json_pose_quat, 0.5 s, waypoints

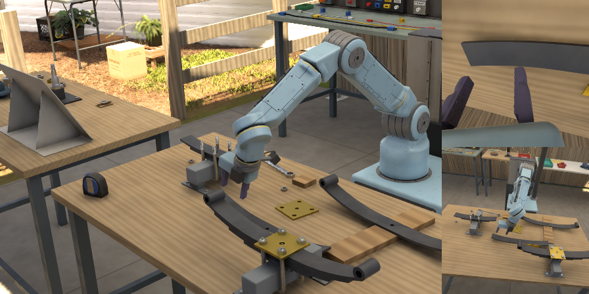R 653 -77 69, 0 -28 -96, -13 95 -28, 57. Camera 1645 1115 824, -57 -73 -37, -77 64 -7
{"arm": {"position": [0.653, -0.077, 0.069], "rotation": [0.011, 0.067, -0.987, 0.143], "gripper": 0.057}}

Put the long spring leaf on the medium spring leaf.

{"arm": {"position": [0.672, -0.022, 0.069], "rotation": [0.005, -0.405, -0.912, 0.069]}}
